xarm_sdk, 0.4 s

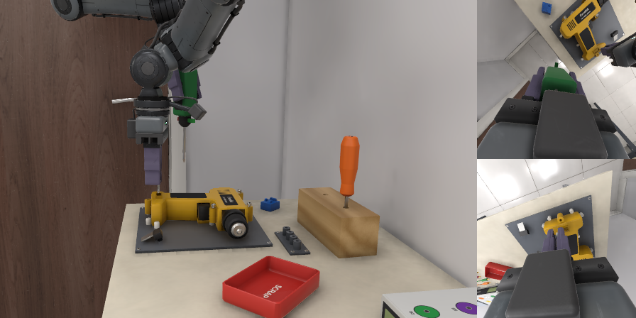R 119 -11 89, 0 0 -100, 13 99 0, 8. L 197 173 240, 20 -26 -95, -76 -65 1, 46. Base. Camera 126 -878 297, 18 96 -19, 98 -18 2
right.set_servo_cartesian([119.3, -11.2, 89.4, 179.9, -0.3, 172.5])
right.set_gripper_position(70)
left.set_servo_cartesian([196.7, 173.3, 239.9, 179.3, -19.0, -49.5])
left.set_gripper_position(417)
base.move(0.0, 0.0, 0.0)

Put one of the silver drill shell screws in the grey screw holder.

right.set_servo_cartesian([199.2, -63.5, 89.5, 180.0, -0.3, 146.0])
right.set_gripper_position(0)
left.set_servo_cartesian([197.1, 172.4, 240.6, 179.3, -19.2, -49.6])
left.set_gripper_position(332)
base.move(-0.1, 0.0, 0.0)
